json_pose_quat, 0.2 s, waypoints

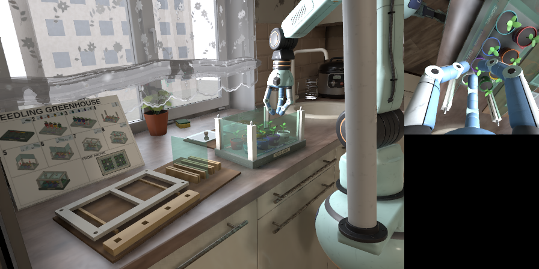R 312 -90 175, 2 6 -100, 99 -12 2, 18, tips 0 -13 146, 16 11 146, -15 11 146. Base. Camera -236 773 397, 72 -63 -28, -67 -74 -7
{"arm": {"position": [0.312, -0.090, 0.175], "rotation": [0.016, -0.747, -0.664, -0.030], "gripper": 0.018, "thumb": [0.000, -0.013, 0.146], "index": [0.016, 0.011, 0.146], "middle": [-0.015, 0.011, 0.146]}, "base": [0.000, 0.000, 0.000]}

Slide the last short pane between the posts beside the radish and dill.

{"arm": {"position": [0.321, -0.067, 0.195], "rotation": [0.018, -0.775, -0.631, -0.026], "gripper": 0.024, "thumb": [0.000, -0.021, 0.146], "index": [0.017, 0.010, 0.147], "middle": [-0.017, 0.010, 0.147]}}
